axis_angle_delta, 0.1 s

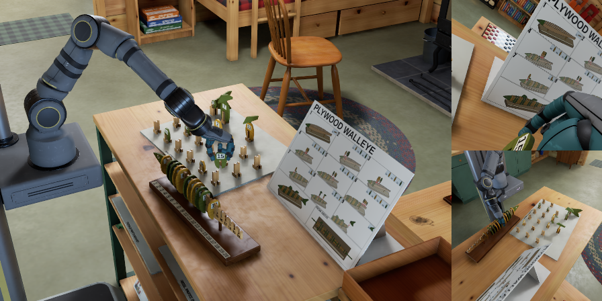R 467 -293 161, 3 7 -100, 91 -42 0, 18, tips 13 18 104, 14 59 105, 5 38 52. Base. Camera -118 -1549 1059, 36 76 -53, 90 -43 0

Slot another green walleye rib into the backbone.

position: -2.4 -4.8 0.0; rotation: -0.02 -0.04 1.00 13.5; gripper: 0.3; thumb: 0.3 2.0 -0.5; index: 0.1 -1.9 -0.6; middle: 0.0 0.0 0.1
base: 0.0 0.0 0.0
